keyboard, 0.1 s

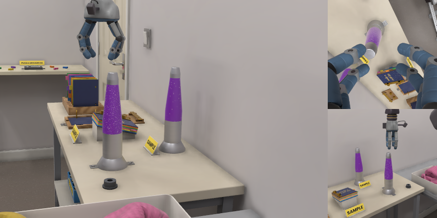R -170 106 1135, -1 100 2, -98 -1 18, 48, tips 19 -32 146, 18 31 146, -18 31 146, -18 -31 147. Camera 439, 1 22 98, 100 -4 0

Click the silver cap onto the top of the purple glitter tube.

> a9 r6 s3 z2
